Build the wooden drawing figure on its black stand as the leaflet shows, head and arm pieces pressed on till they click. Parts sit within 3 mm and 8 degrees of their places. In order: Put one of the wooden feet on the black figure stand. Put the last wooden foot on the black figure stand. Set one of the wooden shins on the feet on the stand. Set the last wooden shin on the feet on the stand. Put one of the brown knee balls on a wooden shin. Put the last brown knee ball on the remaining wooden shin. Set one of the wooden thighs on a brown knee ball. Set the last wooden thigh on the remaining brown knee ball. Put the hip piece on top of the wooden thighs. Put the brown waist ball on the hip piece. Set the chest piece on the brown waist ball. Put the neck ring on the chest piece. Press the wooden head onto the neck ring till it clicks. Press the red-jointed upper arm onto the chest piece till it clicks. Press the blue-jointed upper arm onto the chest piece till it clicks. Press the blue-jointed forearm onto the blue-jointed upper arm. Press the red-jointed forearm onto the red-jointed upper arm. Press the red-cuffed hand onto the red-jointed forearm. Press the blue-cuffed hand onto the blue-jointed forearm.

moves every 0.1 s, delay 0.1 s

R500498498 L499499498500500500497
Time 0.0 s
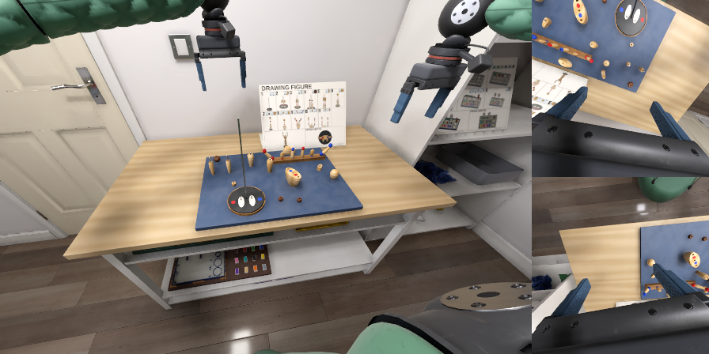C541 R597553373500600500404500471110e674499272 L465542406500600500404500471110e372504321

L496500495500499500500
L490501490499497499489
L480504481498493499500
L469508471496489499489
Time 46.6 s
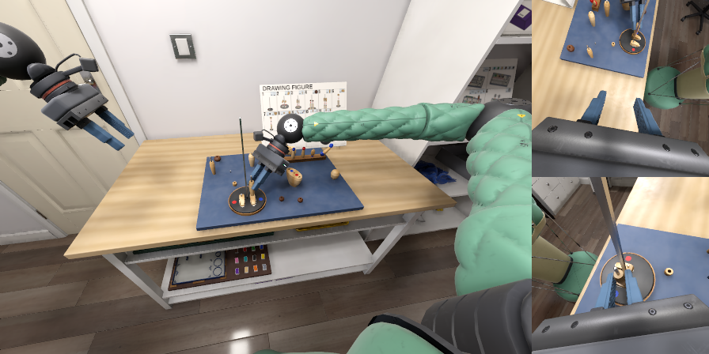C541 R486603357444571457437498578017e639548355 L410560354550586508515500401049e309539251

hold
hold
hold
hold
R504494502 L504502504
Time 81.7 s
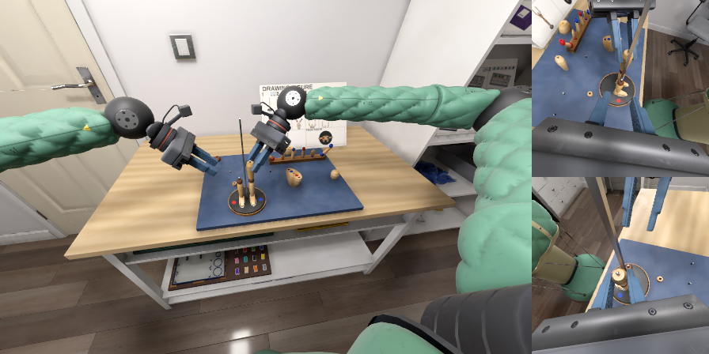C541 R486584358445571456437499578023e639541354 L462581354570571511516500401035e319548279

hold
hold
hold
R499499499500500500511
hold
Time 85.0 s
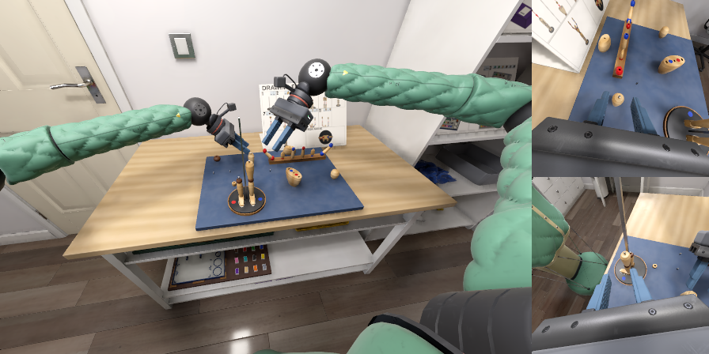C541 R500570364445571456437499578034e648539345 L480598406570571511515500401038e348558315

L507525501
L505520500
L503512499
L501504499
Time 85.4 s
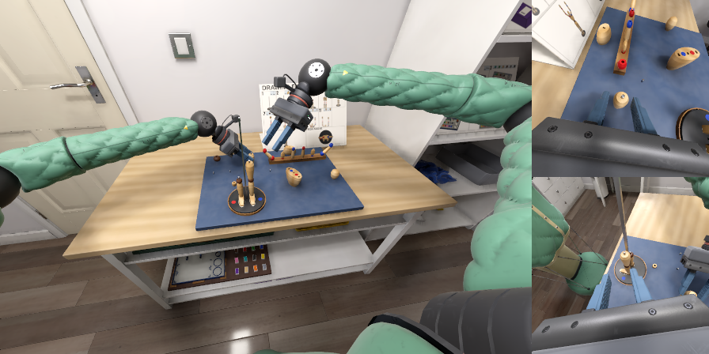C541 R500570364445571456437499578034e648539344 L483608406570570511515500401038e350564316

hold
hold
L500498499500500500462
hold
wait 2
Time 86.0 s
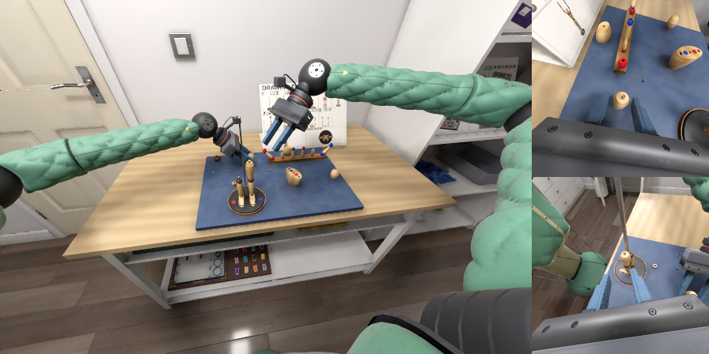C541 R500570364445571456437499578034e648539345 L484609406570570511515500401038e350565317

hold
hold
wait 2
L499491499
L499482497e502494502
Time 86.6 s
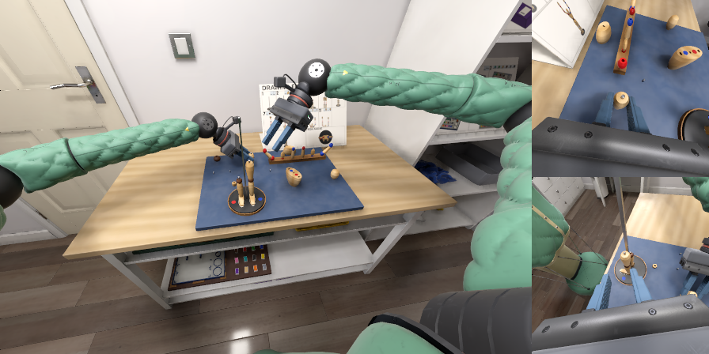C541 R500570364445571456437499578034e648539345 L484609406570570511515500401023e350565317

L497470490e498486499
L495461480e491481493
L491462464
L488468452
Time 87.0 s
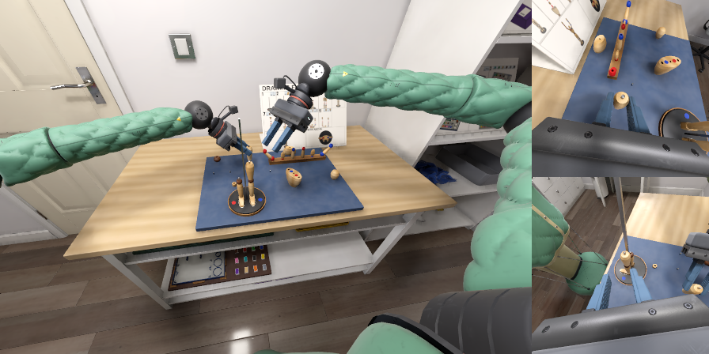C541 R500570364445571456437499578034e648539344 L482596401570570512516501401023e347558314

L485470445
L485472443
L486473445500501500500e475487470
L487474446e477487470
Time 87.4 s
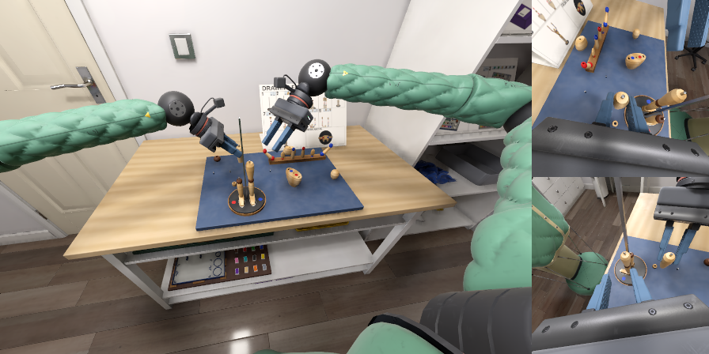C541 R500570364445571456437499578034e649539345 L476584378570570512516501401023e335551302

L491477449e482489474
L496485456e488494481
L505497472
L512508487
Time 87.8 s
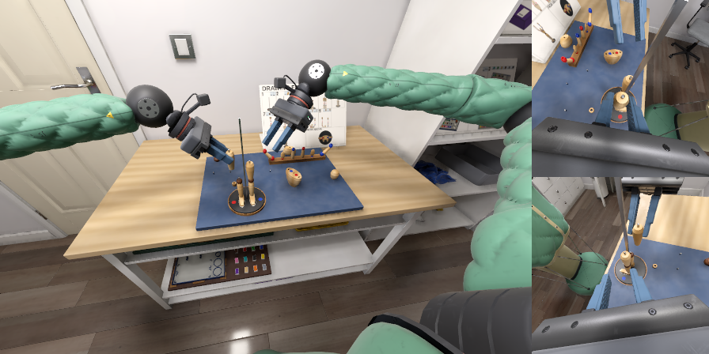C541 R500570364445571456437499578034e649539345 L473576358570570512516501401023e326544290

L513511497
L508508499
L504503499
L501500498
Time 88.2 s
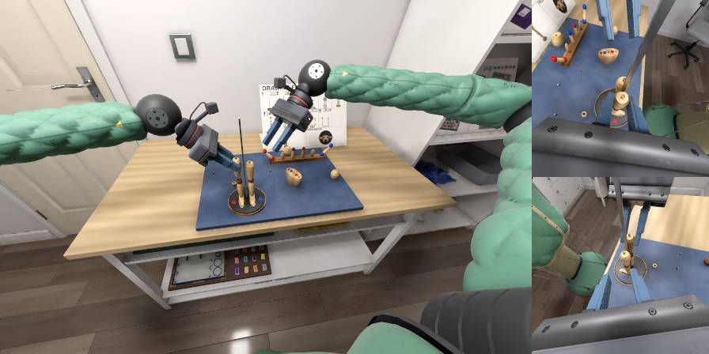C541 R500570364445571456437499578034e649539345 L478580356570570511515501401023e327545292

hold
hold
hold
hold
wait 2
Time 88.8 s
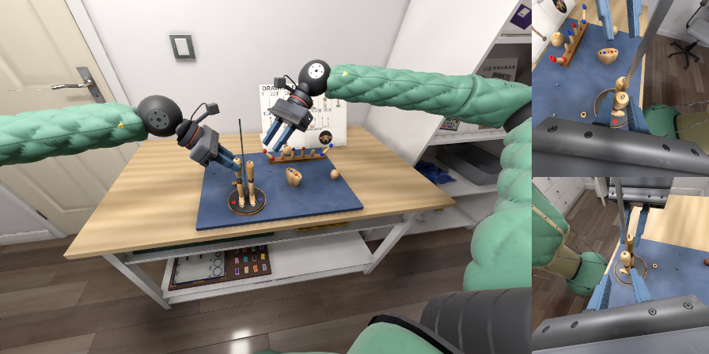C541 R500570364445571456437499578034e649539345 L478581357570570511515501401023e328545292

L500499499501500500500
L500501500
L500503499
L499504499
L499503499
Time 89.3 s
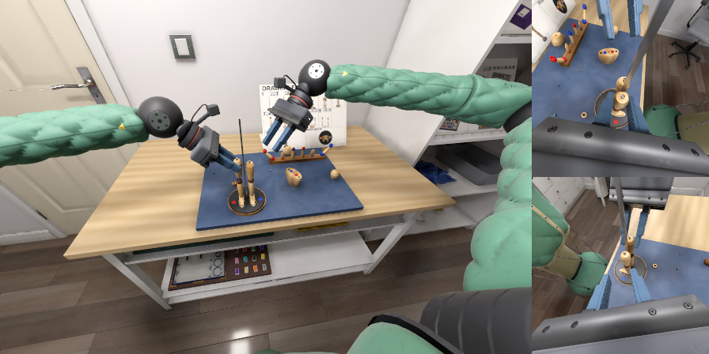C541 R500570364445571456437499578034e649539345 L478582357570570512515502401023e328545293

L499503499
L500504498
L500503498
L499501499
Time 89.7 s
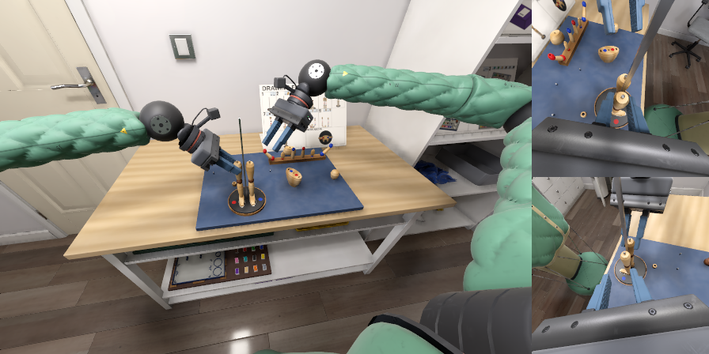C541 R500570364445571456437499578034e649539345 L478584357570570512515502401023e328547293

L499500499
hold
hold
L500499499500500500511
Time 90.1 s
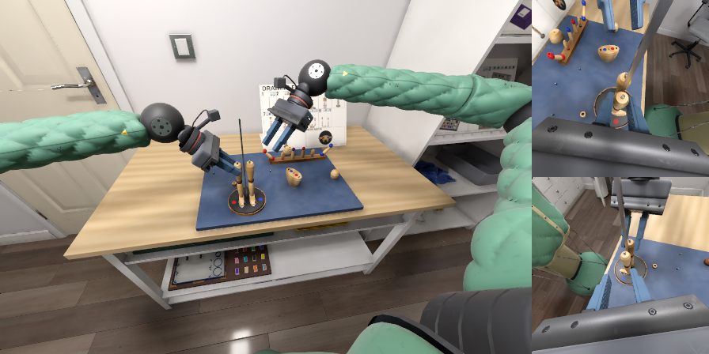C541 R500570364445571456437499578034e649539345 L478584357570570512515502401023e328547293

hold
hold
hold
hold
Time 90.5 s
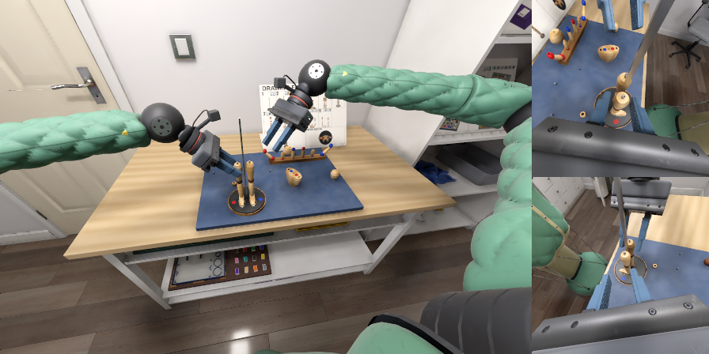C541 R500570364445571456437499578034e649539345 L478585357570570512515502401034e328547293

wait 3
R503501506501503499503 L495494498
R507505515502506498505 L489488497
R513510529503509496500 L479480495
R518516542504513494503e504501497 L468474494e485495474
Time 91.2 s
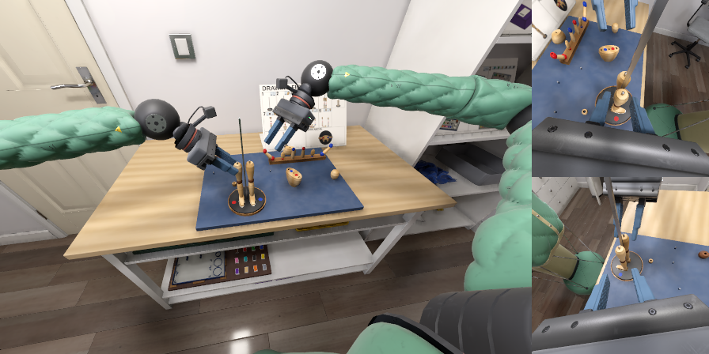C541 R502572369444573461442498581039e650539344 L475581356570570512515502401034e326547291

R522520551504517493500e504500496 L460476493
R526522556504519492503e502502498 L455481492
R526522556504519491500e499501501 L461488492
R527522557503519490504e495500505 L469491494
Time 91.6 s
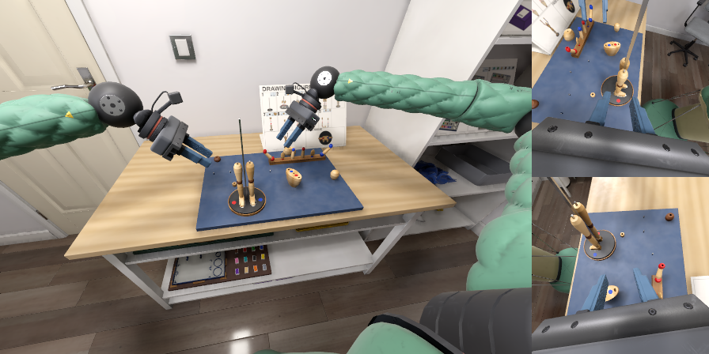C541 R513582392444580479464499593045e653540341 L458573354570570512515502401034e318545276

R528523558502519490500e494501507 L479493496
R527522556502518491500e490498510 L488496497
R526524555502518491500 L494498498
R521524548501517492503
